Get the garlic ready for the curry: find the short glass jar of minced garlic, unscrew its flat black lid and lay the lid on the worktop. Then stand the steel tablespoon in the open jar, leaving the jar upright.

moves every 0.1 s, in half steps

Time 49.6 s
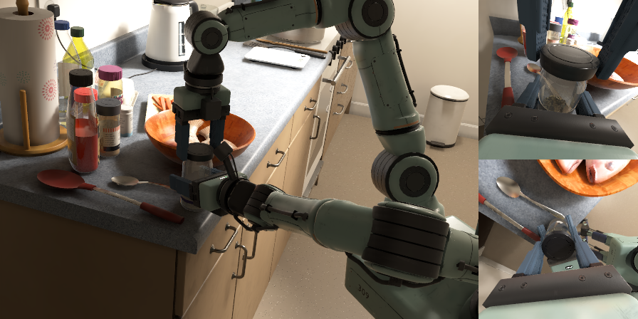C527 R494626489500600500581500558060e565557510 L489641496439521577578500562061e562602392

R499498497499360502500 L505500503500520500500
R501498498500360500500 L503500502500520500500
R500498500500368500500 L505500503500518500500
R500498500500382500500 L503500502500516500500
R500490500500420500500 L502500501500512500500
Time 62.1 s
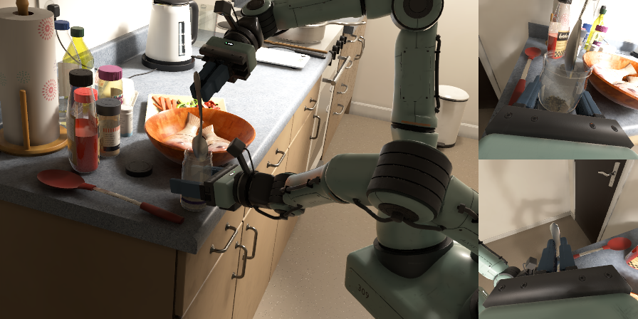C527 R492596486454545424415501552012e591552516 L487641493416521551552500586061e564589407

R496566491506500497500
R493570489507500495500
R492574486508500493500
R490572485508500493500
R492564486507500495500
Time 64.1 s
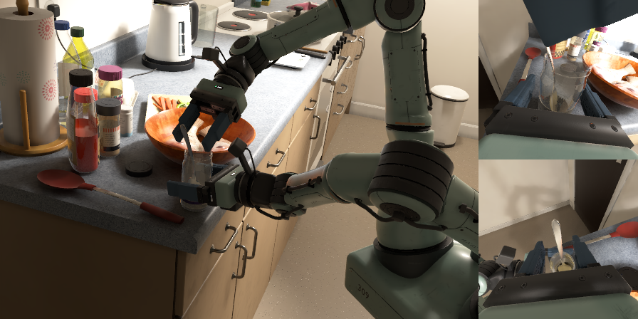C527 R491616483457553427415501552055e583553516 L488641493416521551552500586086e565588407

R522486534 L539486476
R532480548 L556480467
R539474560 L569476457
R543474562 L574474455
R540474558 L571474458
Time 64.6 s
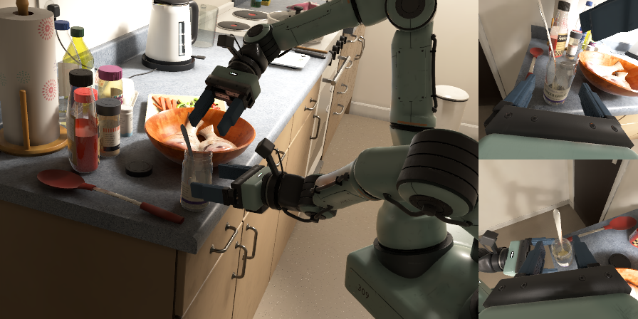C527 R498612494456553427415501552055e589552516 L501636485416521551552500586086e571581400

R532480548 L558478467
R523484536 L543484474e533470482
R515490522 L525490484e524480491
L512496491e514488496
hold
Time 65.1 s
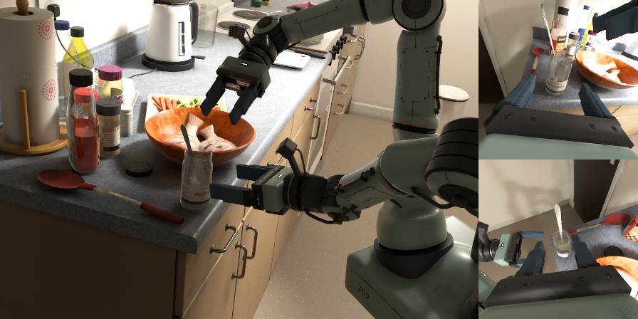C527 R502609500456553427415501552055e593552516 L508634481416521551552500586086e577575396

hold
L500500500
hold
hold
hold
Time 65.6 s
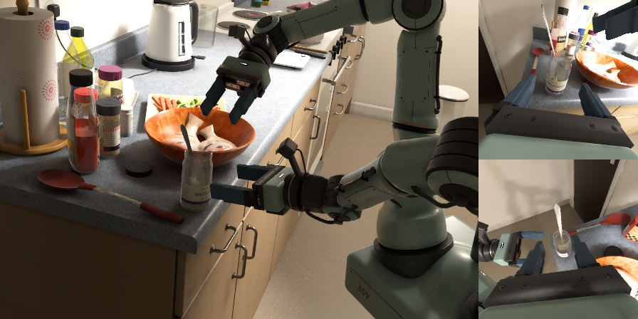C527 R502609500456553427415501552055e593552516 L508634481416521551552500586086e577575396

hold
hold
hold
hold
hold
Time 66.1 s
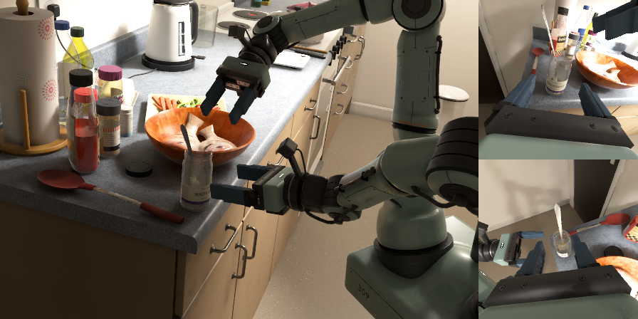C527 R502609500456553427415501552055e593552516 L508634481416521551552500586086e577575396

hold
hold
hold
hold
hold
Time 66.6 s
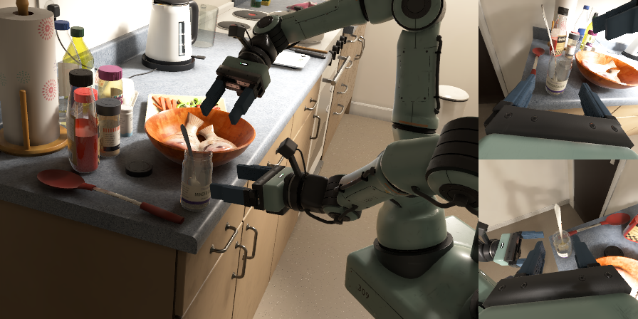C527 R502609500456553427415501552055e593552516 L508634481416521551552500586086e577575396

done
